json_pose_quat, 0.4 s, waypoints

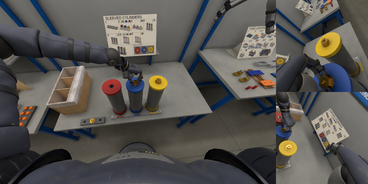R 501 -360 1368, -1 0 -100, 71 70 0, 96, tips 15 -32 111, 21 124 112, 4 125 112, -12 126 109, -30 121 88. L 505 14 1074, 1 1 -100, -48 88 0, 26, tips 15 -22 124, 24 -64 125, 6 -63 125, -10 -42 56, -22 -42 51. Base. Head 0 55. Camera 122 -1 1504, 57 0 -82, 0 -100 0
{"right": {"position": [0.501, -0.360, 1.368], "rotation": [0.002, -0.385, -0.923, 0.001], "gripper": 0.096, "thumb": [0.015, -0.032, 0.111], "index": [0.021, 0.124, 0.112], "middle": [0.004, 0.125, 0.112], "ring": [-0.012, 0.126, 0.109], "little": [-0.030, 0.121, 0.088]}, "left": {"position": [0.505, 0.014, 1.074], "rotation": [0.006, -0.247, 0.969, 0.004], "gripper": 0.026, "thumb": [0.015, -0.022, 0.124], "index": [0.024, -0.064, 0.125], "middle": [0.006, -0.063, 0.125], "ring": [-0.010, -0.042, 0.056], "little": [-0.022, -0.042, 0.051]}, "base": [0.000, 0.000, 0.000], "head": [-0.001, 0.960]}

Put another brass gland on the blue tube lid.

{"right": {"little": [-0.029, 0.122, 0.088]}, "left": {"position": [0.503, 0.012, 1.073], "rotation": [0.003, 0.005, 1.000, 0.002], "gripper": 0.011, "thumb": [0.016, -0.042, 0.119], "index": [0.023, -0.055, 0.122], "middle": [0.005, -0.053, 0.121], "ring": [-0.011, -0.042, 0.057], "little": [-0.021, -0.041, 0.052]}}
